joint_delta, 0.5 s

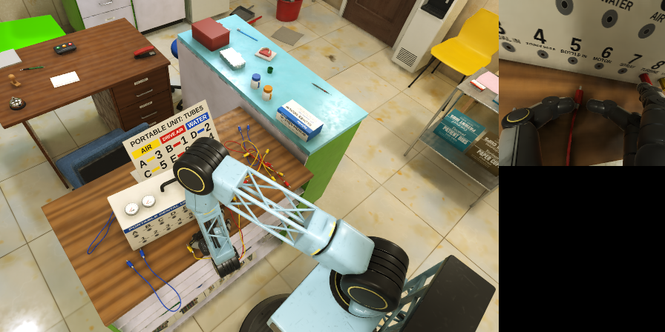R joints -17 75 6 124 35 -72 83, 619 80 13, 75 -27 -61, -18 -96 20, 18, tips 0 -24 159, 30 103 172, 0 18 160, -30 105 171. Torso joints 781. Base. Camera 147 449 1303, 36 -47 -80, -70 -71 9

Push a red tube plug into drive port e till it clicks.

R511505502503477492523509t500496500i500521485m500505500r500521485 B500500500
